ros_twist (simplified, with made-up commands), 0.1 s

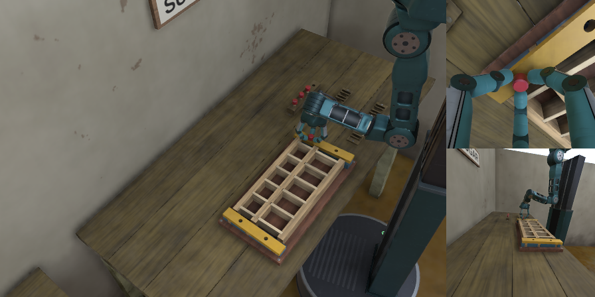R 293 -70 76, 3 0 -100, -7 100 0, 24, tips 0 -20 151, 17 10 151, -18 10 151. Base. Camera 102 968 1260, 30 -57 -77, -92 -39 -7

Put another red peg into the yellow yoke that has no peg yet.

twist: {linear: {x: 0.000, y: 0.000, z: 0.000}, angular: {x: 0.00, y: 0.00, z: 0.00}}
gripper: {position: 0.032}
thumb: {thumb_x: 0.000, thumb_y: 0.000, thumb_z: 0.000}
index: {index_x: 0.012, index_y: 0.010, index_z: 0.005}
middle: {middle_x: 0.000, middle_y: 0.000, middle_z: 0.000}
cmd_vel: {linear: {x: 0.000, y: 0.000}, angular: {z: 0.00}}
